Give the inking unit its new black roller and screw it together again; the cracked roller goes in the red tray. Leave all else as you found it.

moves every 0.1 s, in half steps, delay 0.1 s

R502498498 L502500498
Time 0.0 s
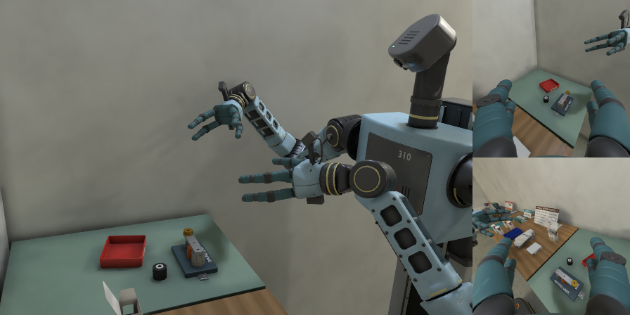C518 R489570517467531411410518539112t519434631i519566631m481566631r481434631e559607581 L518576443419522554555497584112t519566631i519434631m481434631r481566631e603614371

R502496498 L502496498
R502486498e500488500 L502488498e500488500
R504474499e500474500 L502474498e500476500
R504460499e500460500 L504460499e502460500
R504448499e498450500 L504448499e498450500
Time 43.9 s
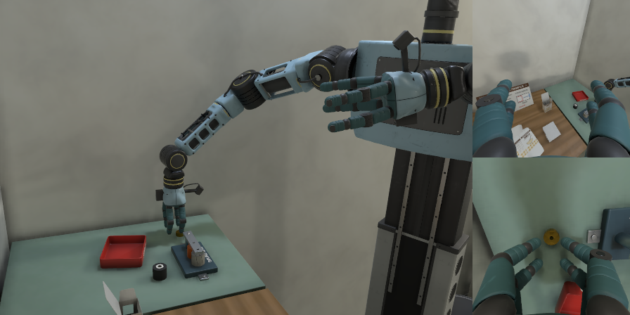C518 R459650532500600500532500405028t518478631i519522631m481522631r481479631e514546554 L540531405404522514514497599112t519566631i519434631m481434631r481566631e648568377

R512474482500524500500t500504500
R521456467500544500500i500496499m500497499r500503499
R529444455500564500500t500508497i500486495m500487495r500513495
R536440440500582500500t500503499i500495499m500495499r500505499
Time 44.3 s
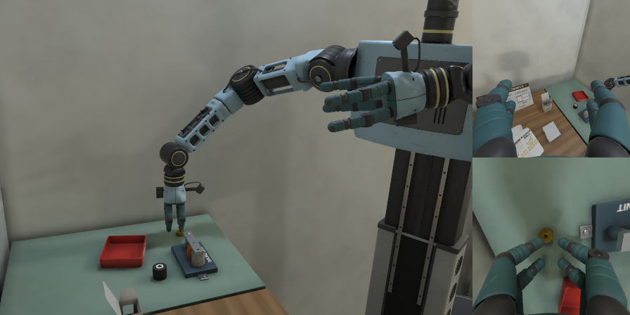C518 R460647529500600501520501402019t518482631i519517631m481518631r481483631e513541554 L540531405404522514514497599112t519566631i519434631m481434631r481566631e648568377

R542444431498594500500t500510496i500486494m500485494r500515494e457398459
R545462427498598500500t500497502i500507503m500506503r500494503e467430463
R547478428498600498500e482470478
R545490429498600498500e495506497
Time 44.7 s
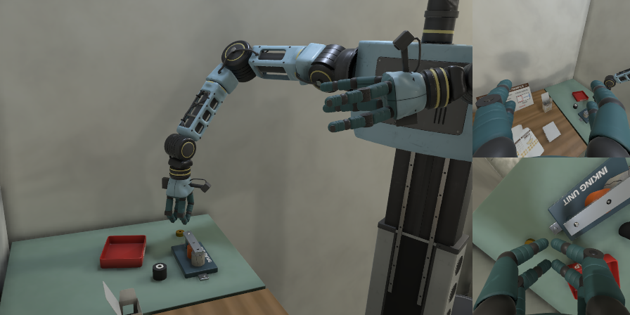C518 R466638518499600501468500405002t518489628i519507627m481507627r481493627e506524549 L540531405404522514514497599112t519566631i519434631m481434631r481566631e648568377

R542494433498598500500e495512493 Le496502499
R537496438498590500500e486500479 Le498502502
R533498445498576500500
R524500460498554500500
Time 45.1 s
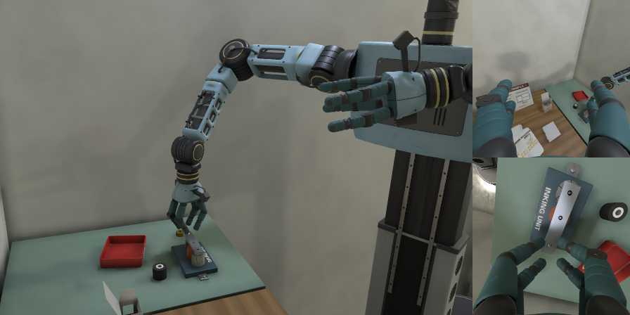C518 R473637506500600501421500438017t518484631i519516631m481516631r481484631e504525546 L540531405404522514514497599112t519566631i519434631m481434631r481566631e647568377

R517504475500534500500
R508510489
R505518497
R504522503
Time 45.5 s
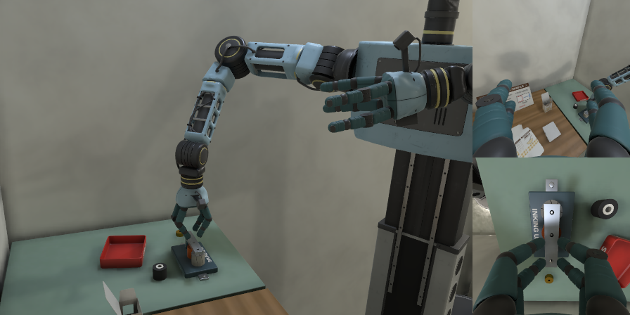C518 R476638501500600501408500461017t518483631i519517631m481517631r481484631e501523541 L540531405404522514514497599112t519566631i519434631m481434631r481566631e647568377

R504520501
R504512501
hold
hold
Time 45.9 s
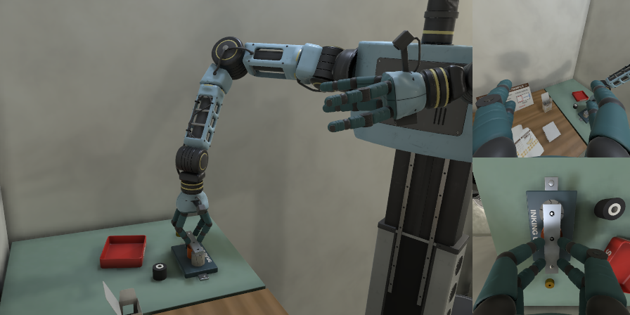C518 R476641501500600501408500461017t518483631i519517631m481517631r481483631e500523537 L540531405404522514514497599112t519566631i519434631m481434631r481566631e647568377

hold
R502502500
Ri500499500
hold
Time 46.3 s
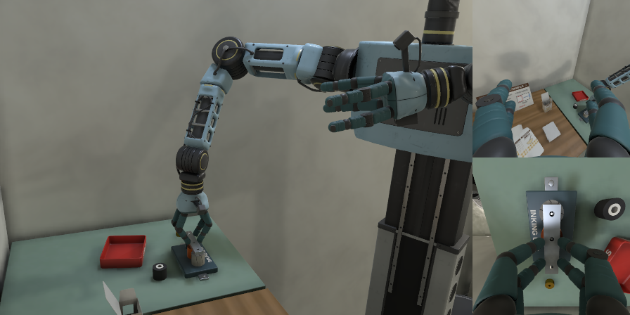C518 R476641501500600500408500461018t518483631i519517631m481517631r481483631e500523537 L540531405404522514514497599112t519566631i519434631m481434631r481566631e647568377

Rt500504499i500495498m500494498r500506498
Rt500506498i500491497m500491497r500509497e497496493
Re496492489
Re493492482
R504502503500500500500t500504499i500494498m500494498r500506498
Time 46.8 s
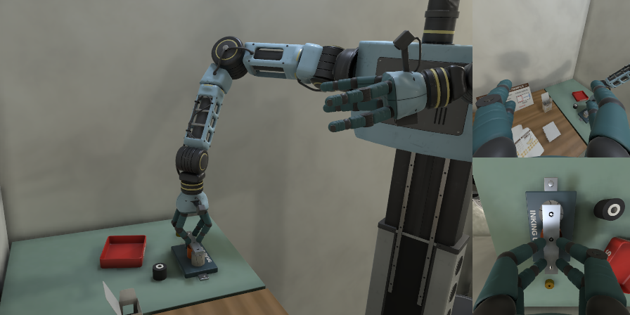C518 R476641500500600500408500461011t518486630i519513630m481513630r481487630e499523537 L540531405404522514514497599112t519566631i519434631m481434631r481566631e647568377

Rt500503499i500494498m500494498r500506498e496494489
Rt500503499i500492497m500493497r500508497
Rt500504499i500491497m500491497r500509497
R504498503t500505498i500490496m500490496r500510496
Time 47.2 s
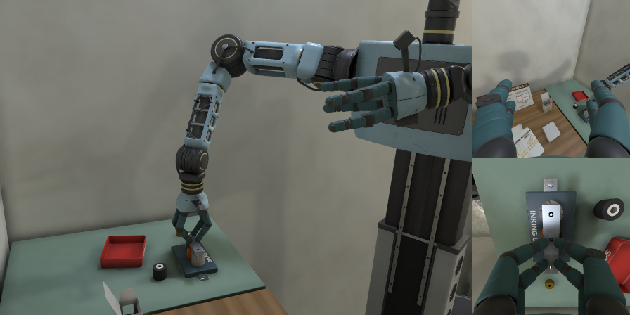C518 R476641500500600500408500461007t518488629i519512629m481512629r481488629e499521535 L540531405404522514514497599112t519566631i519434631m481434631r481566631e648568377

R504486503t500506498i500489496m500489496r500511496
R501472504i500487495m500487495r500512495
R503462505t500507497i500486494m500486494r500514494
R506460511t500509496i500485493m500485493r500515493e525498550
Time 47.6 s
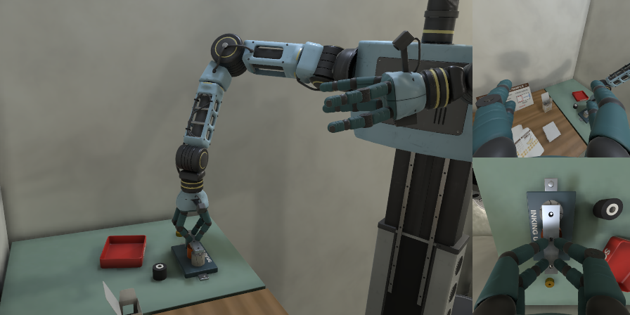C518 R476639501500600500408500461007t518488630i519512630m481511630r481488630e500521537 L540531405404523514514497599112t519566631i519434631m481434631r481566631e648568377

R509472528i500484492m500484492r500516492e525498548
R515486546t500510496i500483492m500483492r500518492e520488533
R521502569t500511495i500482491m500482491r500519491e510468510
R524512586t500512495i500481490m500481490r500520490e504464499
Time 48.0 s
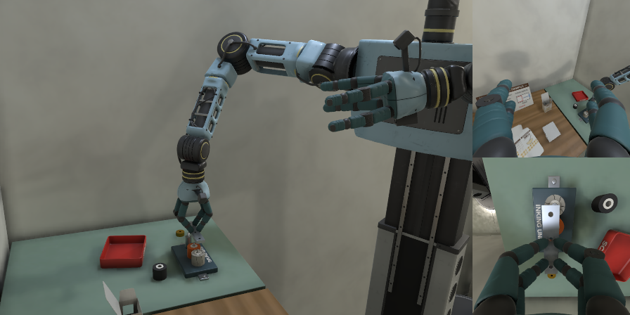C518 R477634505500600500408500461007t518488630i519511630m481511630r481488630e503520545 L540530405404522514514497599112t519566631i519434631m481434631r481566631e648568377

R523526598t500513494i500479489m500479489r500521489e504476501
R525540601i500478488m500478488r500522488
R524554593t500514493i500477487m500477487r500523487
R521562580t500515493i500476487m500476487r500524487
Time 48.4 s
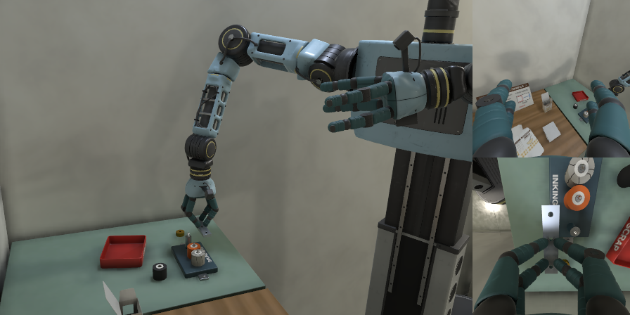C518 R480639520500600500408500461007t518488630i519511630m481511630r481488630e504515545 L540531405404522514514497599112t519566631i519434631m481434631r481566631e648568377

R515562556t500516492i500475486m500475486r500525486
R510558533i500474485m500474485r500526485
R506544513
R503530505
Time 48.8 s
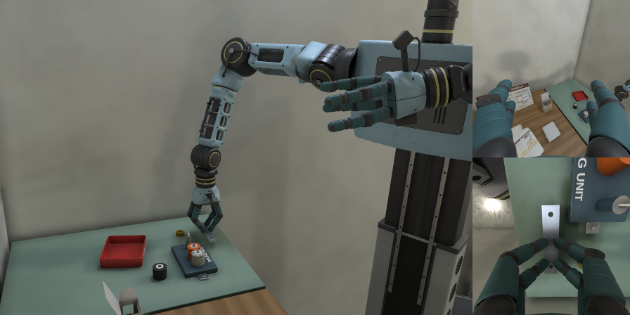C518 R483650531500600500408500461007t518488630i519511630m481511630r481488630e507524550 L540531405404522514514497599112t519566631i519434631m481434631r481566631e648568377

hold
R502506500
hold
hold
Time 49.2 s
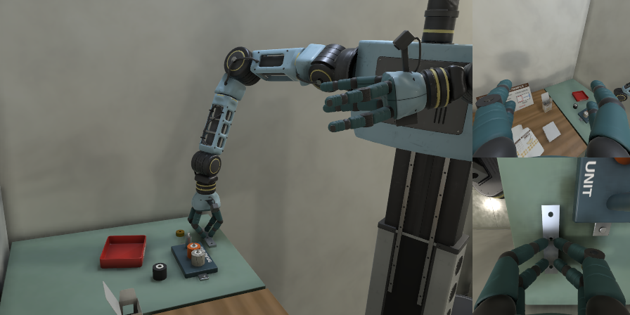C518 R483654532500600500408500461007t518488630i519511630m481511630r481488630e509530552 L540531405404522514514497599112t519566631i519434631m481434631r481566631e648568377

hold
R502500500t500513493i500478487m500478487r500523487
R502498500t500500498i500494496m500494496r500507496
Rt500485501i500514501m500514501r500486501
R502494498t500479502i500522502m500522502r500479502
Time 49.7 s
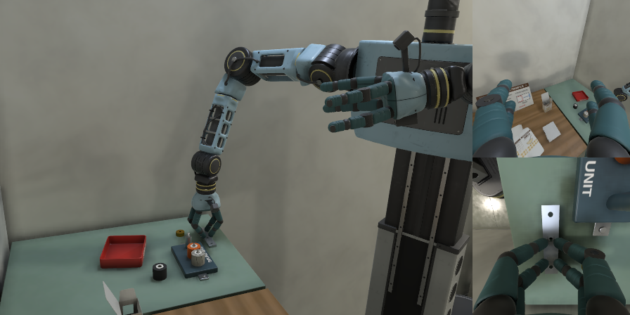C518 R483654532500600500408500461007t518487629i519511629m481511629r481488630e509530552 L540531405404522514514497599112t519566631i519434631m481434631r481566631e648568377

R503482495498502500500t500480502i500524502m500524502r500476501
R505464487496504499500t500489501i500515501m500515501r500484501
R502444468492510498500i500506500m500506500r500494500
R499430443486518499500t500499500
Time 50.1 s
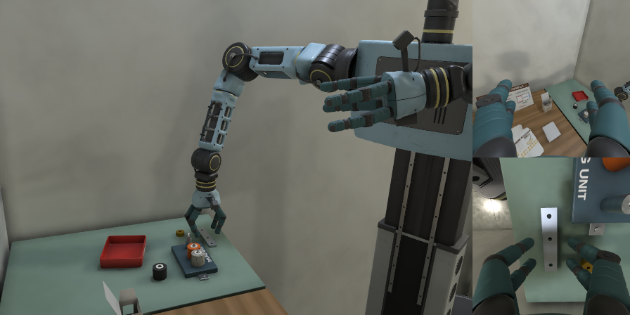C518 R483650530500600499407500462050t518467631i519533631m481533631r481466631e508526551 L540531405404522514514497599112t519566631i519434631m481434631r481566631e648568377

R498426416480526498500
R498432398474532497500
R499448384469536494500
R500468378467538493500e500508502
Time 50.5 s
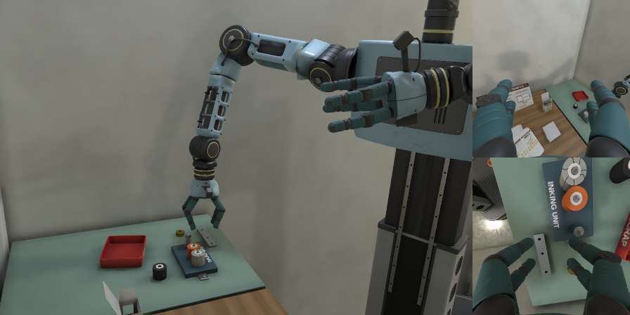C518 R482638516500599487403497478050t518466631i519533631m481533631r481466631e505515546 L540531405404522514514497599112t519566631i519434631m481434631r481566631e648568377

R500482376466538495500e499528506
R500492380468536496500e497538504
R501498392472532496500e502552513
R504504409476528497500e513570525
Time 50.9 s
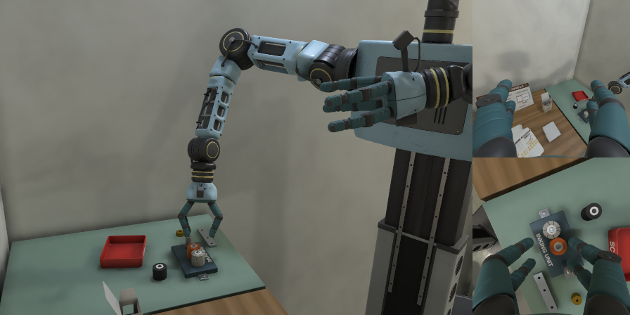C518 R482635494498595469400498500050t518466631i519533631m481533631r481466631e505517546 L540531405404522514514497599112t519566631i519434631m481434631r481566631e648568377

R502514437482520498500e537600550 Le502496498
R499528465488512500500e561628563
R498540491e567628552
R498546500498504502500
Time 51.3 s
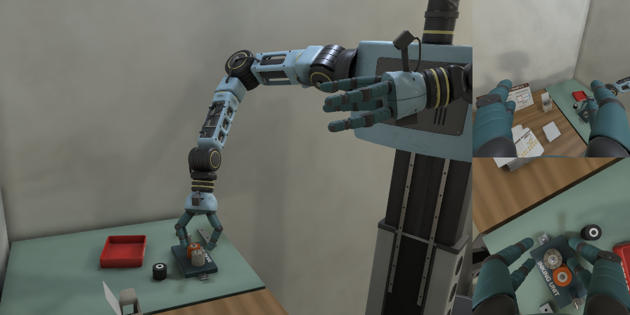C518 R481638483496592460401501511050t518466631i519533631m481533631r481466631e509532553 L540531405404522514514497599112t519566631i519434631m481434631r481566631e647568377

R502540498
R502530498
R502518498
hold
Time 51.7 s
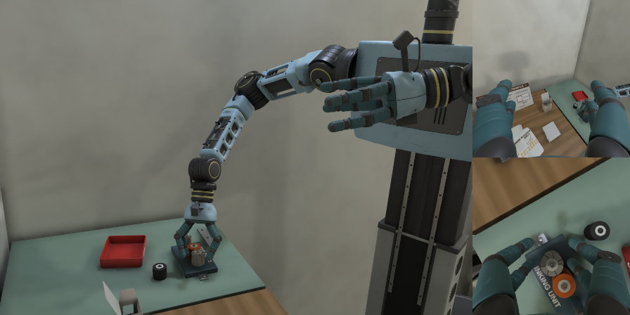C518 R481645483495591460401500512050t518466631i519533631m481533631r481466631e517547556 L540531405404522514514497599112t519566631i519434631m481434631r481566631e648568377

hold
R504498503
hold
hold
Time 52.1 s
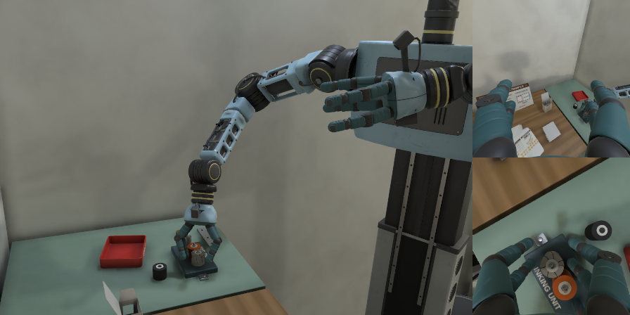C518 R481646483495591460401500512050t518466631i519533631m481533631r481466631e517549556 L540531405404522514514497599112t519566631i519434631m481434631r481566631e648568377

Rt500506500i500494500m500494500r500506500
Rt500501500i500498500m500498500r500502500
Rt500506500i500491499m500491499r500509499
Rt500505500i500495500m500495500r500505500
R502496500i500495500m500495500r500505500
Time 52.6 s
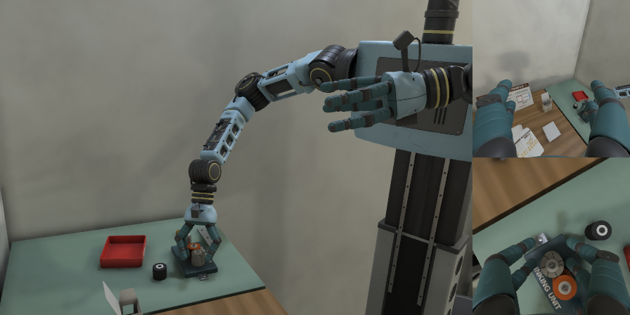C518 R481646483495591460401500512044t518469631i519530631m481530631r481470631e517548556 L540531405404522514514497599112t519566631i519434631m481434631r481566631e648568377

R502492500t500505500i500496500m500496500r500504500
R502478500t500502500
R502462500t500507498i500490497m500489497r500510497
R502448502t500510497i500484495m500482495r500517495
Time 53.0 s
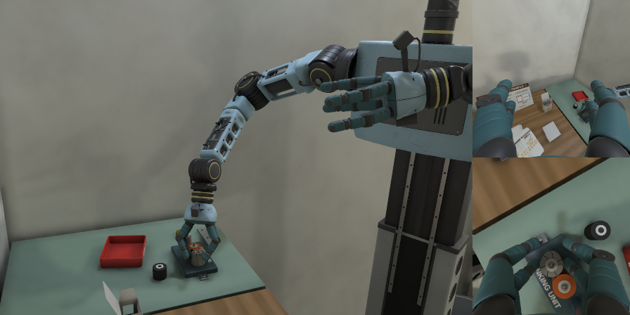C518 R481645483495591460401500512032t518476631i519524631m481525631r481475631e517547556 L540531405404522514514497599112t519566631i519434631m481434631r481566631e648568377

R504442501t500511496i500482494m500480493r500520493e474426497
R500446498500502500500i500488496r500519494e496460507
R494454501500508500500t500494503i500510504m500499501r500502501e524504523
R472466509500522500500e534532525
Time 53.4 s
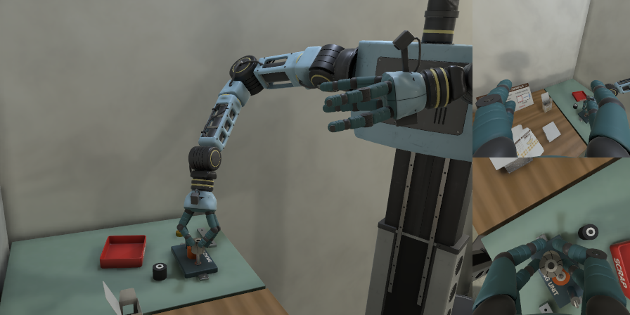C518 R481636483495591460401500513005t518486627i519508626m481523631r481477631e513536556 L540531405404522514514497599112t519566631i519434631m481434631r481566631e648568377

R448480516500536500500i500514505e529542516
R420492523500552500500r500504500e512536500
R399498527500566500500t500499500m500496499
R384500532500578500500r500504499
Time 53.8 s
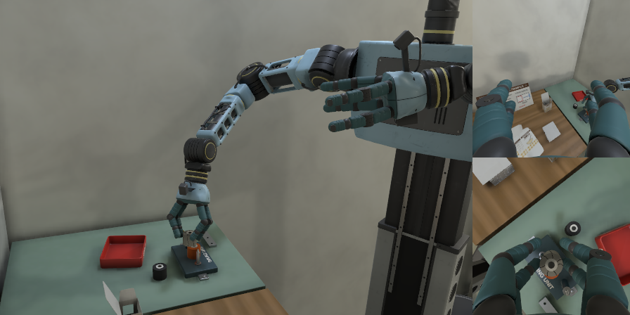C518 R473632485488591461405500531026t518479631i519521631m481525632r481476632e518542560 L540531405404522514514497599112t519566631i519434631m481434631r481566631e648568377

R375500534500584502500m500495499r500505499
R372506538502586502500
R374514540502586502500m500495498r500505498
R385526536502580502500m500494498r500506498
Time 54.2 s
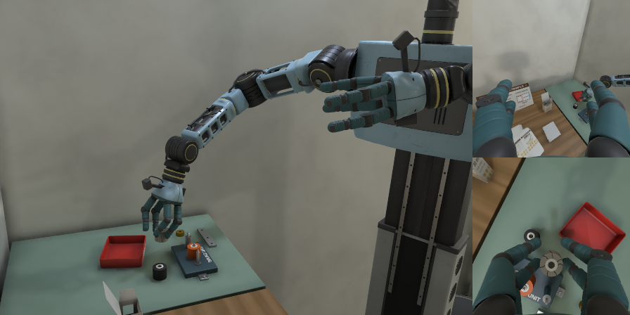C518 R451632492472592471430501571028t518478631i519522631m481524632r481476632e516547555 L540531405404523514514497599112t519566631i519434631m481434631r481566631e648568377

R400536531502570502500
R424536522502554502500m500493498r500506498
R448530516502540502500
R472518509502524502500m500493498r500507498
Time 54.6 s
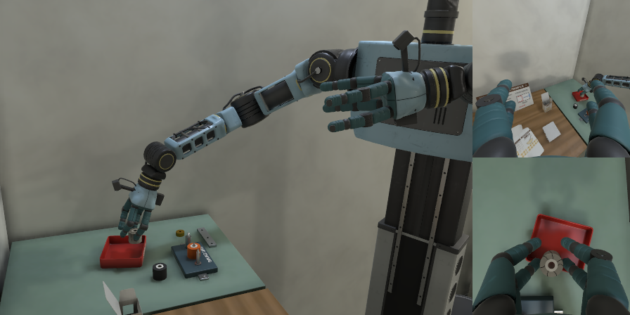C518 R432638498463592486466501594028t518478631i519522631m481524631r481476631e514560543 L540531405404523514514497599112t519566631i519434631m481434631r481566631e648568377

R489508506m500493498
Rm500492498
Rr500508498
R502498500
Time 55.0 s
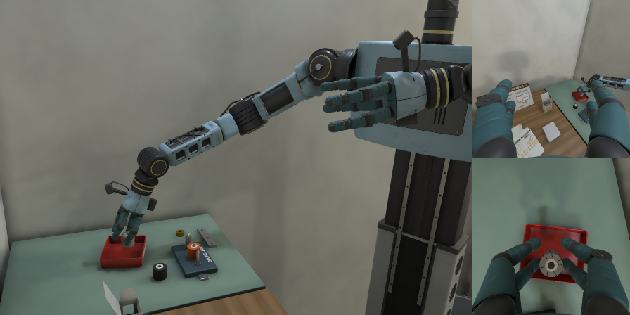C518 R428641499461592490476500597028t518478631i519522631m481524631r481476631e513563539 L540531405404522514514497599112t519566631i519434631m481434631r481566631e648568377

hold
R502504500m500491498r500509498
R502512500
R504524501
R504536499m500490498r500510498
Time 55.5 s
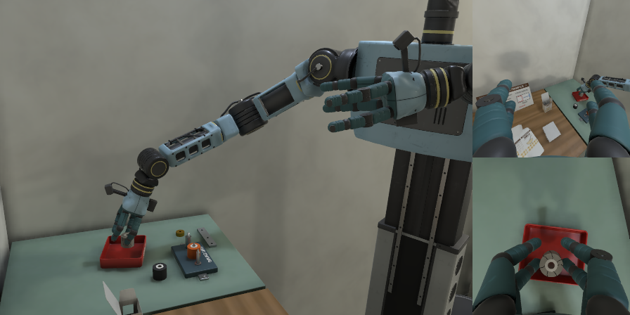C518 R428642499461591491476500597028t518478631i519522631m481524631r481476631e513564538 L540531405404522514514497599112t519566631i519434631m481434631r481566631e648568377

R502538498
R502532498
R502520500r500510497
R504508501m500489497r500511497
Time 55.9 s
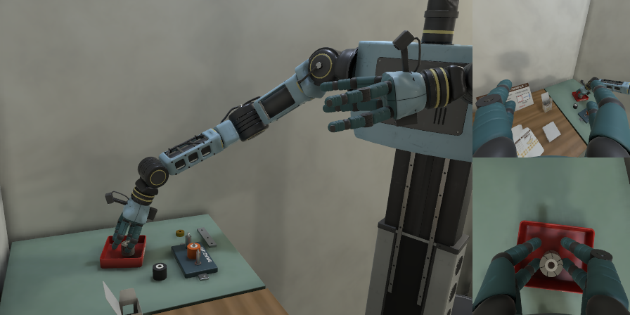C518 R428648499461592490476500597028t518478631i519522631m481523631r481476632e513567534 L540531405404522514514497599112t519566631i519434631m481434631r481566631e648568377

hold
Rr500511497
hold
Rt500498500i500502500m500491497r500509497
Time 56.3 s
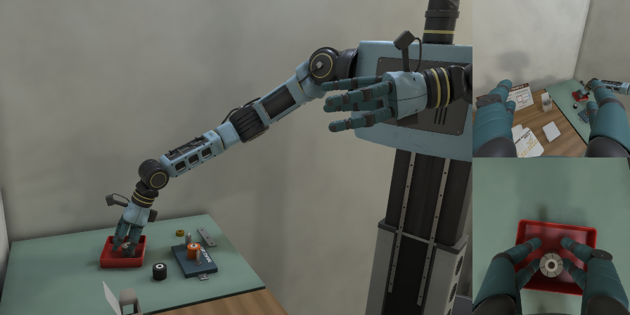C518 R428649499461591490476500597028t518478631i519522631m481523631r481477631e514567533 L540531405404522514514497599112t519566631i519434631m481434631r481566631e648568377

Rt500487500i500513500m500502498r500497498
R502498500m500505498r500495498
Rm500506499r500493499
Rm500507500r500492500
R504488501m500507501r500493501
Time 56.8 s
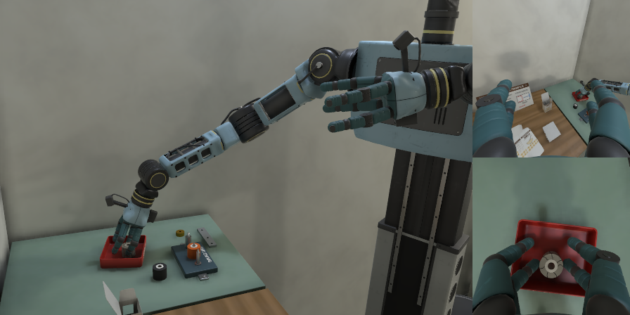C518 R428649499461592491476500597050t518466631i519533631m481527630r481473630e514567533 L540531405404522514514497599112t519566631i519434631m481434631r481566631e648568377

R504480501m500506501r500494501
R504468501
R504460499
R515462489
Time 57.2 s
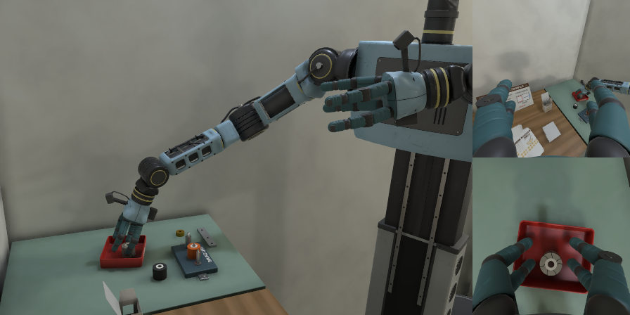C518 R428647499461591491476500597053t518465631i519535631m481534631r481466631e514566535 L540531405404522514514497599112t519566631i519434631m481434631r481566631e648568377

R531472478500498500500
R549484459500496502500
R566492444500494502500e512498523
R579496432498494502500e515502517
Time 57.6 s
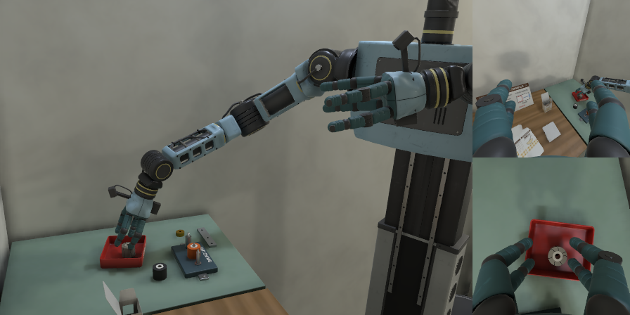C518 R432642496460591490475499597053t518465631i519535631m481535631r481465631e515564540 L540531405404522514514497599112t519566631i519434631m481434631r481566631e648568377

R586498425498494502500e516508511
R586498427498494502500
R581500432500492502500
R564502445
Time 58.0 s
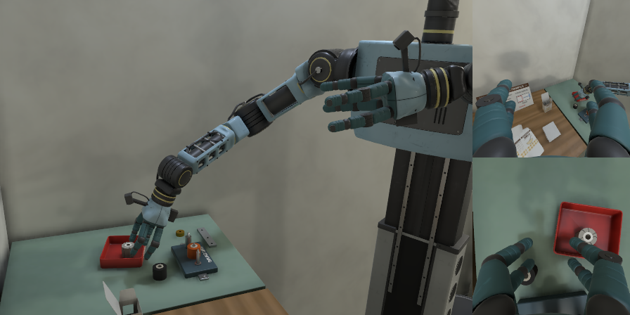C518 R445641483459591488472500596053t518465631i519535631m481535631r481465631e517565542 L540531405404522514514497599112t519566631i519434631m481434631r481566631e648568377

R547504460
R527504475498498500500
R515502489
hold
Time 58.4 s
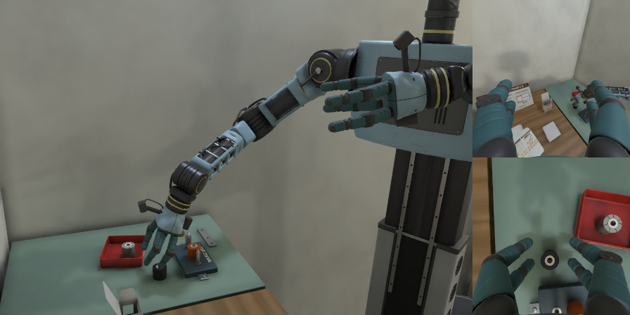C518 R454642475459590487470500595053t518465631i519535631m481535631r481465631e520568541 L540531405404522514514497599112t519566631i519434631m481434631r481566631e648568377

R504500501
hold
hold
R502504500
R500510502
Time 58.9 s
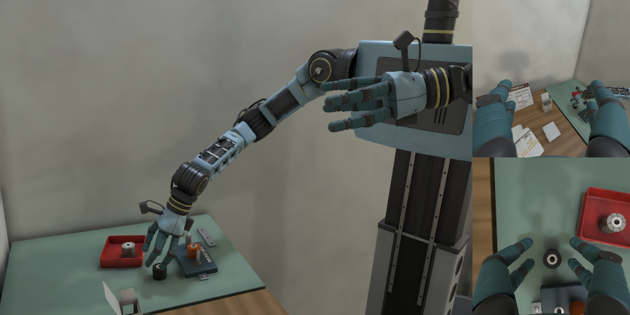C518 R455642475459590487469500595053t518465631i519535631m481535631r481465631e520569541 L540531405404522514514497599112t519566631i519434631m481434631r481566631e648568377

R500522502
R500532500
R502534500
R502528500
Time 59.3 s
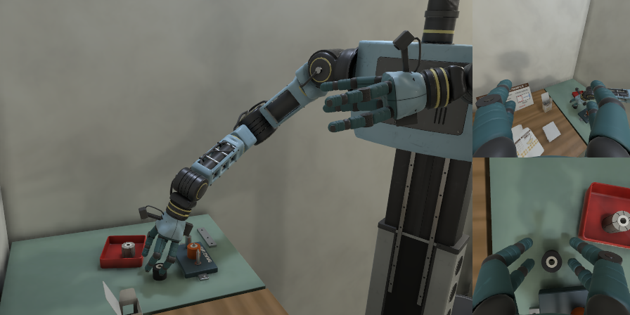C518 R454647475459590487469500595053t518465631i519535631m481535631r481465631e520570540 L540531405404522514514497599112t519566631i519434631m481434631r481566631e648568377

R502518500
R502508500
hold
hold
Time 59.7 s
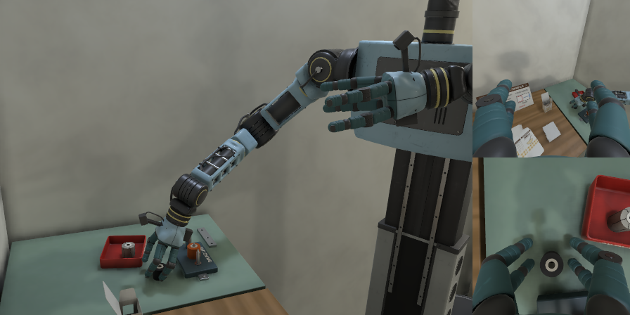C518 R454650475459590487469500595053t518465631i519535631m481535631r481465631e521572538 L540531405404522514514497599112t519566631i519434631m481434631r481566631e648568377

Rt500502500i500498500m500498500r500502500
Rt500512500i500488500m500488500r500512500
hold
Rt500505500i500496500m500496500r500505500
Rt500505499i500492499m500493499r500507499
R504494501500498502500t500509497i500486496m500486496r500514496
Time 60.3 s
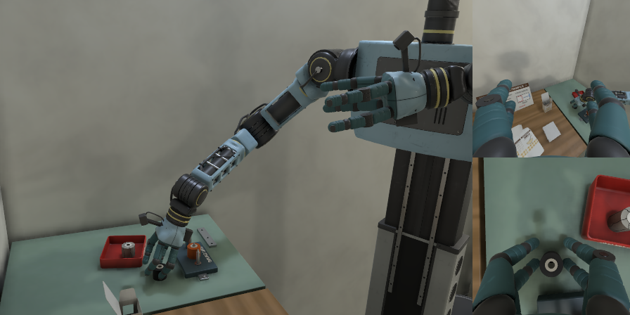C518 R454650475459590487469500595034t518475631i519525631m481525631r481474631e521572538 L540531405404522514514497599112t519566631i519434631m481434631r481566631e648568377

R509480504500488502500t500514496i500478493m500479494r500521494
R519462508500476500500m500480494e486462538
R536444513500456500500t500495502i500507502m500499500r500502500e478430561
R551432518500436500500m500499501r500502501
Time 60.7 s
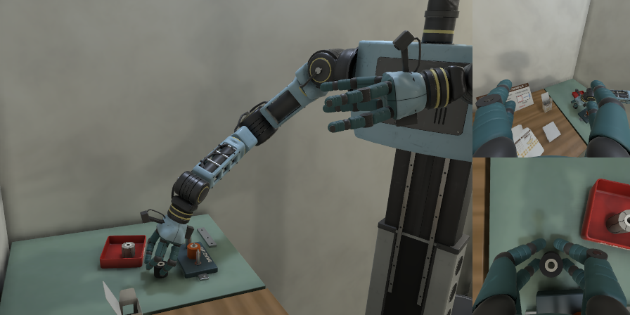C518 R456648475460590484463500593005t518487628i519508626m481523631r481477631e521570541 L540531405404522514514497599112t519566631i519434631m481434631r481566631e648568377

R567430523500418500500
R577436523500408500500m500497500
R581456524500404498500i500503501r500504499
R581474522500404498500m500495499r500504499
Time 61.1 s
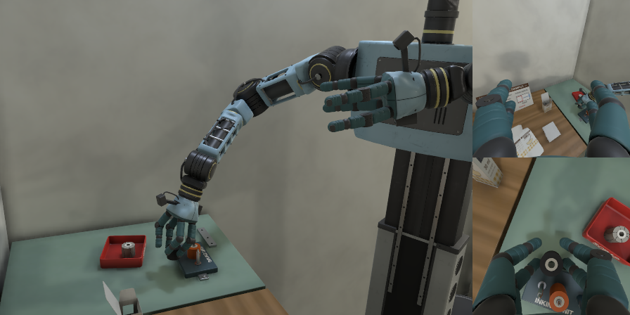C518 R466636479469590469428499569026t518478631i519520630m481525632r481476632e515549554 L540531405404522514514497599112t519566631i519434631m481434631r481566631e648568377

R571488520500416498500r500505499
R559494520500430500500m500494499
R540498516500454500500r500505499
R524502511500472500500m500494498
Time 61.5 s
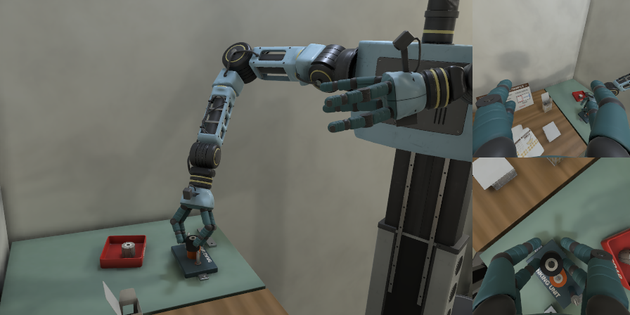C518 R478634482489590458403500524028t518478631i519522631m481524632r481476632e507526550 L540531405404522514514497599112t519566631i519434631m481434631r481566631e648568377

Rm500494498r500506498
R506502501m500493498
Rr500507498
Rm500493498
